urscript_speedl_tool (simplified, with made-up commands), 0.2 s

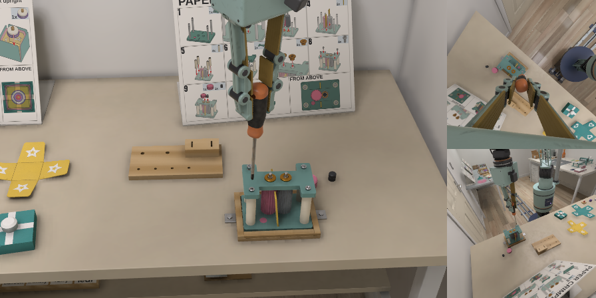R 50 568 825, 0 100 0, -82 0 -58, 31. Base. Camera 869, 0 63 77, 100 0 0

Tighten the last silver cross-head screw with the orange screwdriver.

speedl(in_tool([-0.015, -0.011, 0.000, 0.01, 0.00, -1.45]), a=5)
rq_move(228)
set_base([0.000, 0.000, 0.00])
